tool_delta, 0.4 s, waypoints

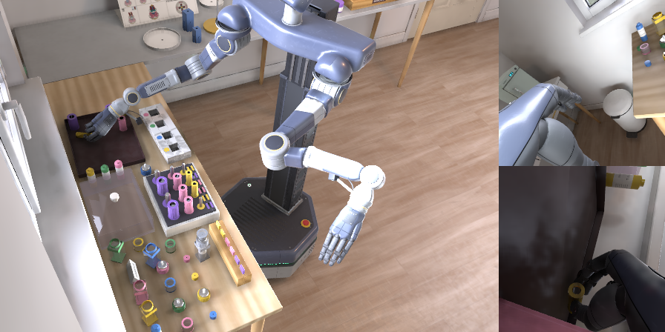R -562 1415 1420, -81 58 10, -12 0 -99, 16, tips 15 34 123, 24 66 125, 6 63 124, -10 40 63, -21 39 57. L 322 1200 783, -11 98 -17, 55 20 81, 96, tips 15 12 123, 21 -106 124, 4 -106 125, -13 -107 122, -28 -104 102. Base. Camera 1442, 5 74 67, 100 -7 0

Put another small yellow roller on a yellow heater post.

R481518434500517501485t502512497i499491498m500495498r500500496l500501496 L500500500 B500500500
